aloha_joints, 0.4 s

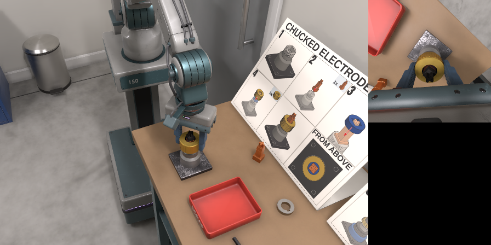R joints 7 32 9 93 -6 55 -133, 601 0 87, 0 0 -100, -67 -74 0, 52. Torso joints 530. Base. Camera 1122 -184 712, -67 22 -71, 31 95 -1
[0.116, 0.564, 0.161, 1.630, -0.106, 0.953, -2.330, 0.47, 0.530, 0.000, 0.000, 0.000]

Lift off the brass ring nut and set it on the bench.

[0.225, 0.574, 0.314, 1.625, -0.204, 0.975, -2.865, 0.34, 0.530, 0.000, 0.000, 0.000]
